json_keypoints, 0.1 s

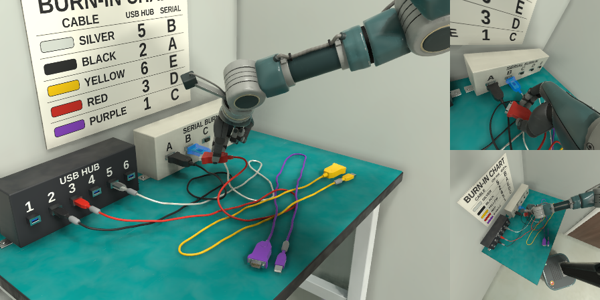R 230 -573 85, 25 -6 -97, -18 -98 1, 25, tips 15 25 124, 23 65 125, 7 63 125, -10 43 56, -22 42 50. Base. Camera 260 335 486, -5 -92 -40, -100 5 0
{"arm": {"points": [199.7, -565.6, 201.1, 234.3, -550.8, 85.0, 226.4, -594.6, 85.6], "thumb": [14.5, 24.9, 124.3], "index": [23.3, 65.4, 125.4], "middle": [6.5, 63.4, 125.3], "ring": [-10.0, 43.1, 55.8], "little": [-21.9, 42.0, 50.5]}, "base": [0.0, 0.0, 0.000]}

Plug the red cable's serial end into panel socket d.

{"arm": {"points": [175.2, -609.3, 200.5, 209.0, -607.2, 84.4, 200.0, -635.3, 85.0], "thumb": [15.1, 39.8, 120.4], "index": [22.6, 58.9, 123.9], "middle": [6.1, 55.6, 122.3], "ring": [-10.1, 43.3, 55.7], "little": [-21.5, 42.0, 50.4]}}
